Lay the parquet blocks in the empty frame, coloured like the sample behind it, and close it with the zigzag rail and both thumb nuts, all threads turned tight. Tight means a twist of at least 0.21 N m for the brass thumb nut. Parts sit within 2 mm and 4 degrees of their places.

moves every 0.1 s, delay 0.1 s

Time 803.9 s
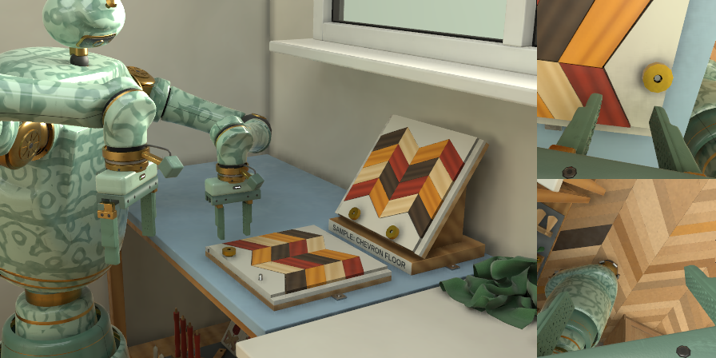C516 R447604511500600501472501404110e377540495 L480641621500600500410500457048e489598689

L508501554500487500500e486497556
L507500554501487501500e482494554
L507500555501487501500
L506501554500487500500
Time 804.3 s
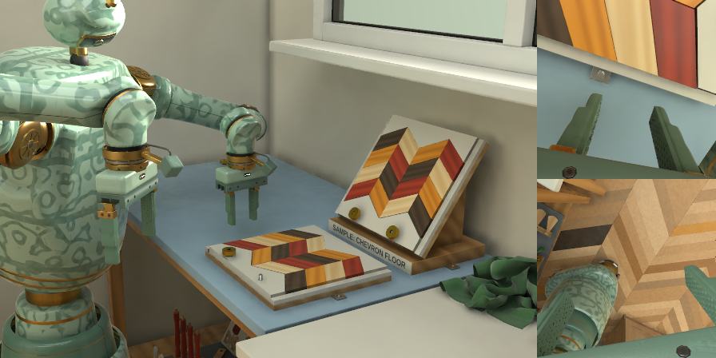C516 R447604511500600501472501404110e376540495 L483641645500600500420500440048e483597713

L505501554501487500500
L504500554501488500500
L504499555500487500500
L503499554500487500500
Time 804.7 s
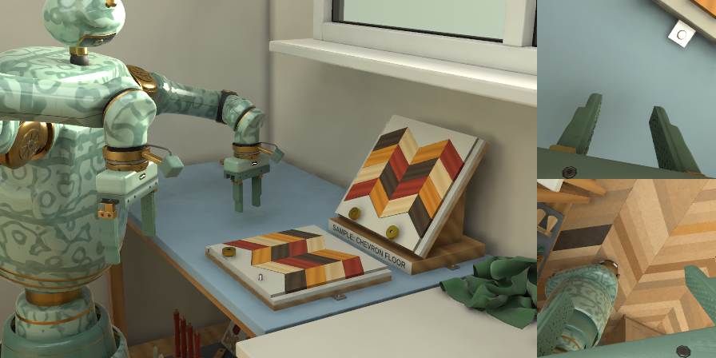C516 R447604511500600501472501404110e377540495 L485641668500600500434500425048e469592736

L502500554501487500500
L501500554501488500500
L500500554500488500500
L499499554500487500500
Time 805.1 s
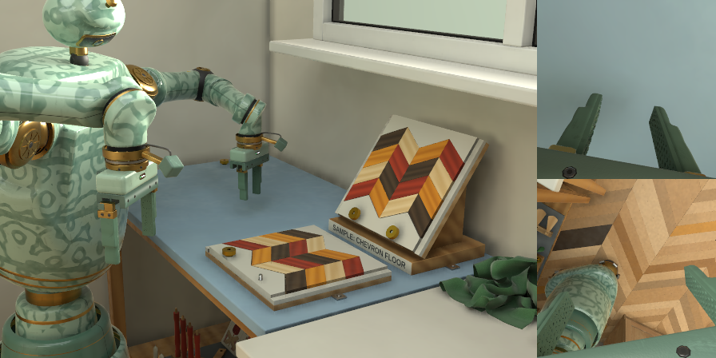C516 R447604511500600501472501404110e377540495 L486641692500600500449500414048e451579752

L498499554500487500500
L498500553500487500500
L497500553500487500500e467474505
L496499553500488500500
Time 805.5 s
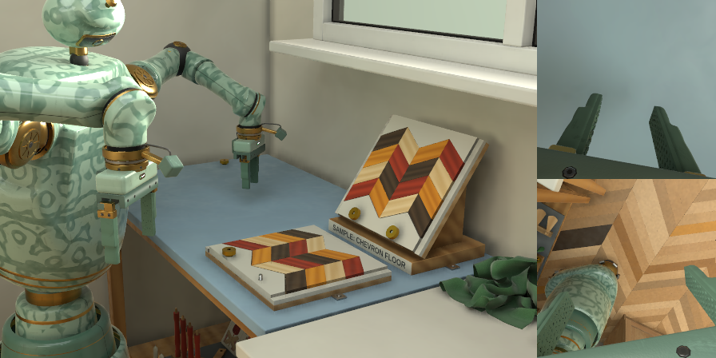C516 R447604511500600501472501404110e377540495 L485642716500600500468500405048e434562758

L495499554501488500500
L494500554501487500500
L494500553500487500500
L493499553500487500500
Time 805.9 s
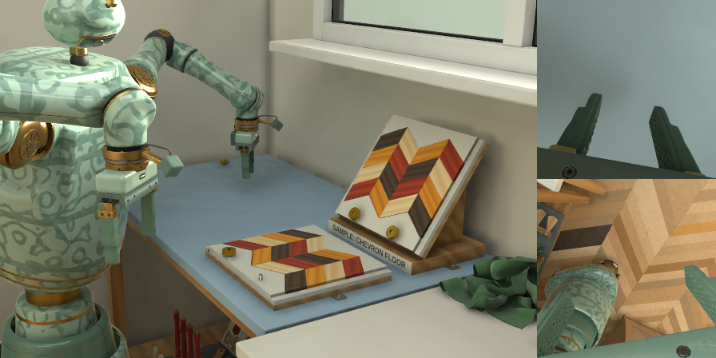C516 R447604511500600501472501404110e376540495 L482642740500600500487500401048e422553758

L492499552500487500500e486497500
L491500552500488500500
L491500552500488500500
L490500552501487500500
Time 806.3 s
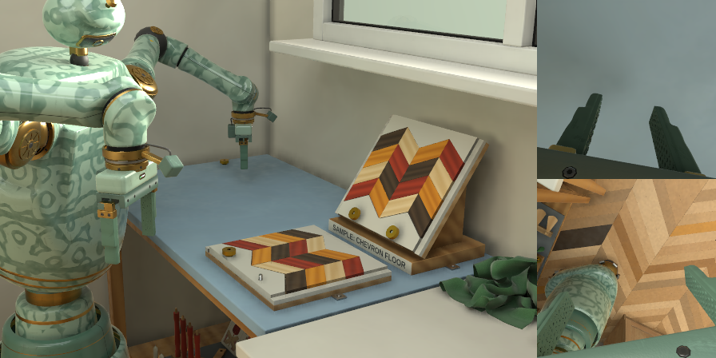C516 R447604511500600501472501404110e376540495 L479641763500600499506499400048e416551758

L489500552501487500500
L489499552500488500500
L488499552500488500500
L487501552501487500500e501520504
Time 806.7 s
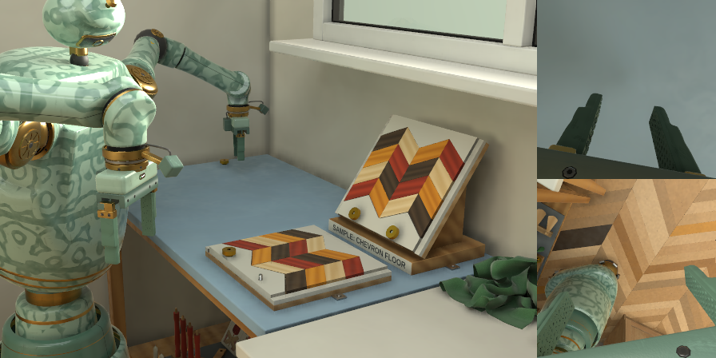C516 R447604511500600501472501404110e377540495 L474641787500600499525499403048e415553759

L486503551501487500500e500528504
L486505549500487500500e509531504
L487507541500488500500e512527502
L491508530501491500500e514522501
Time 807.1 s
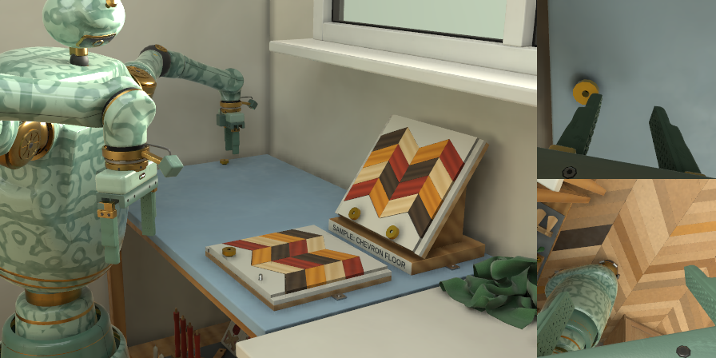C516 R447604511500600501472501404110e376540495 L467643809500600499544499410048e418564760

L495505517501495500500e510513500
hold
L500500500
hold
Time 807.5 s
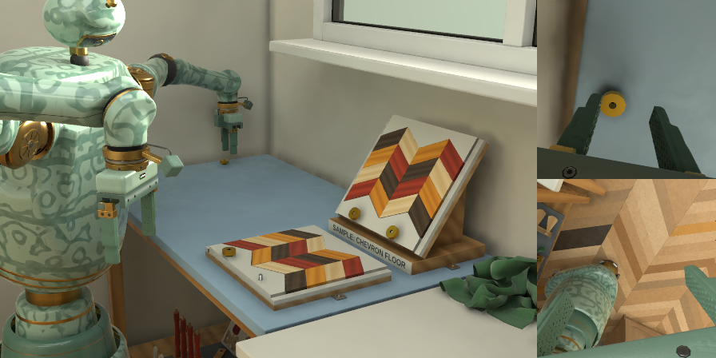C516 R447604511500600501472501404110e376540495 L465645815501600499550499413048e422570761

L499502500
L492512503500499500500e497508500
L485522505e493518500
L489520503500499500500e494518500
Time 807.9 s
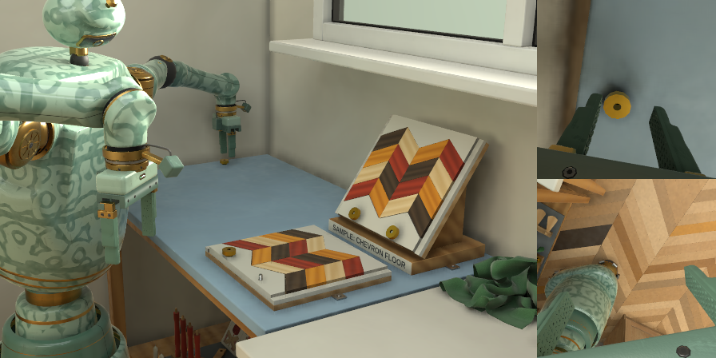C516 R447604511500600501472501404110e377540495 L463648816500600500551499414048e421571761

L496514500e498512500
L499507499e498506499
L499503500e499505500
L499501500e499503500
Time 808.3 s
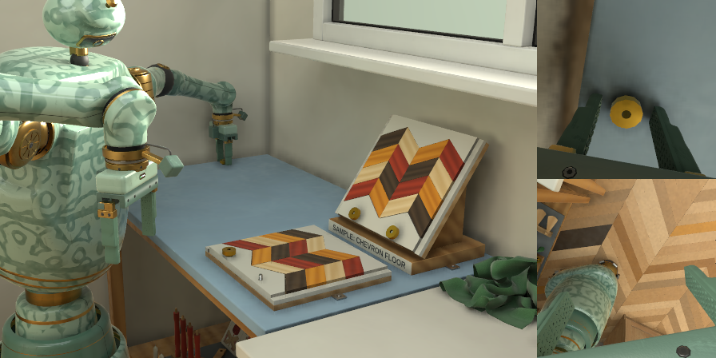C516 R447604511500600501472501404110e376540495 L461654816500600500551500414048e420577760

hold
hold
L500500500500500500471
hold
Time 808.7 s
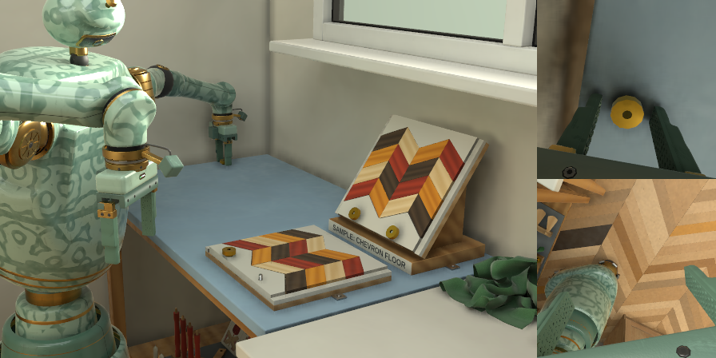C516 R447604511500600501472501404110e377540495 L461654816500600500551500414046e419578760

hold
hold
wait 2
L499486500
L500473497500499500500
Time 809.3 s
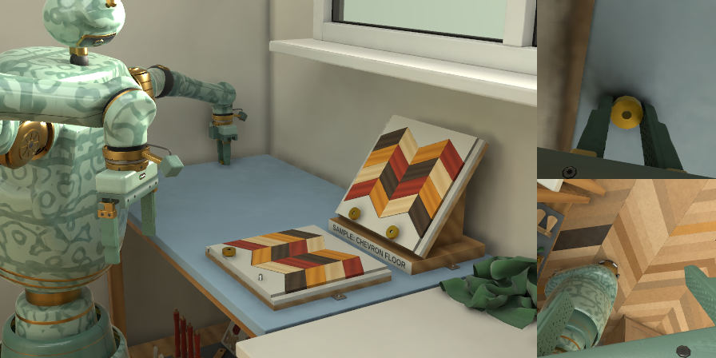C516 R447604511500600501472501404110e377540495 L461654816500600500551500414028e419578760

L503468483500492500500
L507468467500484500500
L510478457500480501500
L512491450499480501500
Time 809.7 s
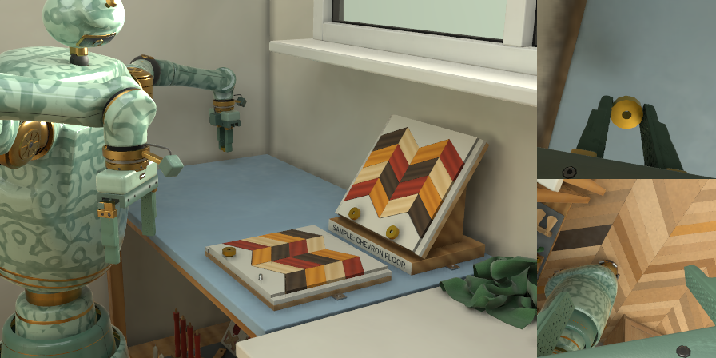C516 R447604511500600500472501404110e377540495 L463640806501600501564500424028e410571761

L513498448499480500500e487488498
L512499448499480500500e491490498
L511499448498480500500
L511500447498479500500
